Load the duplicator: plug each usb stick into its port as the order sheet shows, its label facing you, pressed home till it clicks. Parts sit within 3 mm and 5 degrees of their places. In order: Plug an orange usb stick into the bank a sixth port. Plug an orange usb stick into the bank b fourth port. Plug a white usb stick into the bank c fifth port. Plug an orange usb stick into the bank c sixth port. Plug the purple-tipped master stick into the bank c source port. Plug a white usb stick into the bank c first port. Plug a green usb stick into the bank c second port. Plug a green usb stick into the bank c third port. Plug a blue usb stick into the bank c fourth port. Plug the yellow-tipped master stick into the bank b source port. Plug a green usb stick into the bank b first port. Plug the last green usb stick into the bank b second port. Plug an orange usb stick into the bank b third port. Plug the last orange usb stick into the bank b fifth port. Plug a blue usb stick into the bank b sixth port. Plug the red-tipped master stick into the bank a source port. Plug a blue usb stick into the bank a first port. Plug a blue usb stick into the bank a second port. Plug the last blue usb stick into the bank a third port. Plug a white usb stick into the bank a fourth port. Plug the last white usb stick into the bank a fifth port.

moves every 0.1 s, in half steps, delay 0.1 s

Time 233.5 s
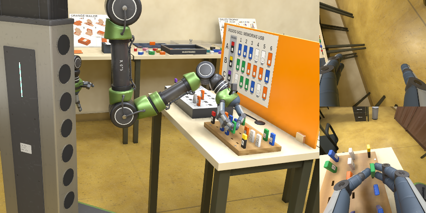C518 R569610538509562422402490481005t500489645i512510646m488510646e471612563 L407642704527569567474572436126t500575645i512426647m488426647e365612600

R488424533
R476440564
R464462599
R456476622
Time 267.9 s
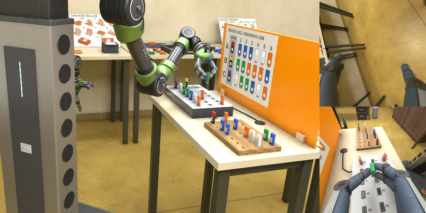C518 R556590637510562422402490481005t500489644i512510646m488511646e496595609 L407642704527569567474572436126t500575645i512426647m488426647e365612600

R435502626
R440510615
R453530588
R468550558
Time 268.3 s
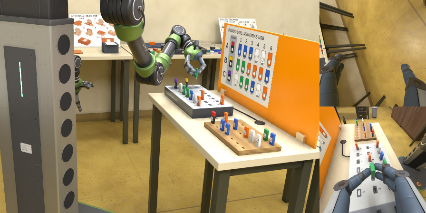C518 R546591657509562422402490481005t500489644i512510646m488511646e493587621 L407643704527569567474572436126t500575645i512426647m488426647e365612600

R483562531
R493564513
R497554503
R499540499
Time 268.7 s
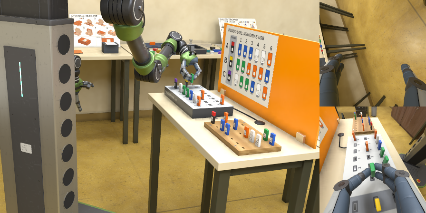C518 R543600663509562422402490481005t500489644i512510646m488511646e491585624 L407642704527569567474572436126t500575645i512426647m488426647e365612600

R499522499
hold
R500504497
hold
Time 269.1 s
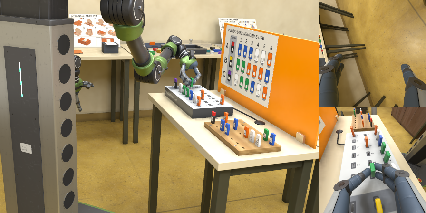C518 R543604663509562422402490481005t500489644i512510646m488511646e491586624 L407642704527569567474572436126t500575645i512426647m488426647e365612600

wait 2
R499498499
hold
R500502497501498496500t500513495i500489496m500490496
R500512494501498493500t500521489i500482492m500483492
R500518492503500491500t500524487i500480490m500481491
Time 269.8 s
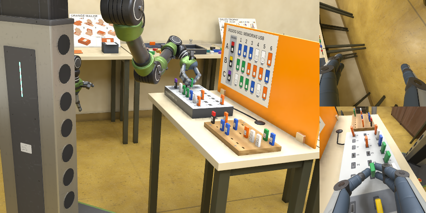C518 R543605663510562422402491480004t500489644i512510646m488511646e491586623 L407642704527569567474572436126t500575645i512426647m488426647e365612600

R501518493m500481491
R501516496
R500516497i500480490
R499518499
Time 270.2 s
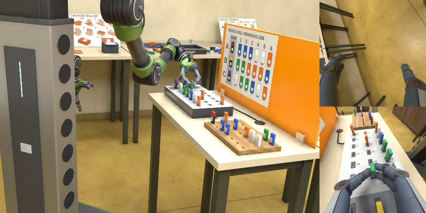C518 R543608662512563423402495480003t500490644i512510646m488510646e490588622 L407642704527569567474572436126t500575645i512426647m488426647e365612600

R499522499
R500524497
R500524497
R500516497
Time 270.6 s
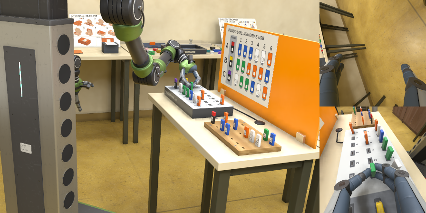C518 R543609662512563423402495480003t500490644i512510646m488510646e490588622 L407642704527569567474572436126t500575645i512426647m488426647e365611600

R500500497
R500496497
R500496497
hold
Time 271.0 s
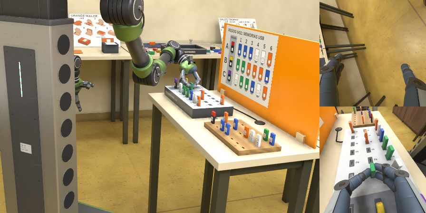C518 R543610662512563423402495480003t500490644i512509646m488511646e490588622 L407643704527569567474572436126t500575645i512426647m488426647e365612600

hold
hold
R499496499
hold
R499494499
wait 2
R500496497t500518491i500485494m500485494
Rt500506497i500495498m500495498
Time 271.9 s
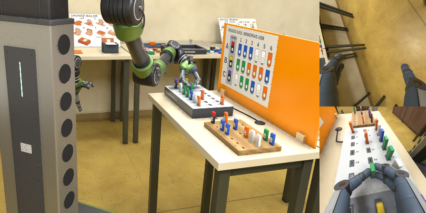C518 R543610662512563423402494480003t500490644i512509646m488511646e490588621 L407642704527569567474572436126t500575645i512426647m488426647e365612600

Rt500499500i500501500m500501500
R499494499t500498500i500502500m500502500
R499482499t500497500i500503500m500503500
R499466499t500497500i500503500m500503500
